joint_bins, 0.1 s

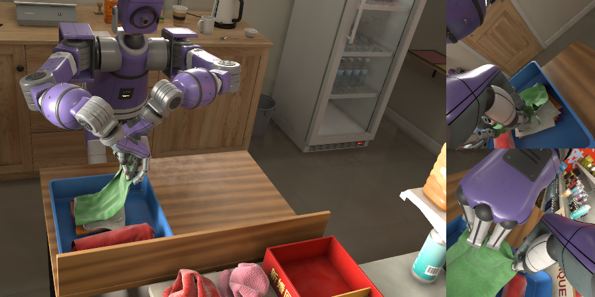R joints 121 30 -73 59 111 -81 -63, 631 -119 173, 9 0 -100, 1 100 0, 0, tips 15 36 126, 22 51 126, 4 51 127, -13 47 121. L joints 131 13 -91 77 111 -57 -32, 545 -116 172, 11 0 -99, 1 100 0, 0, tips 13 -36 125, 20 -49 125, 4 -50 126, -12 -47 122. Torso joints 340. Base. Camera 1634 -404 927, -75 41 -52, 39 91 16

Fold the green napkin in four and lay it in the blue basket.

126 128 128 128 127 129 127 0 128 128 128 128 128 128 128 128 128 128 128 128 126 128 127 129 126 130 128 0 128 128 128 128 128 128 128 128 128 128 128 128 128 128 128 128
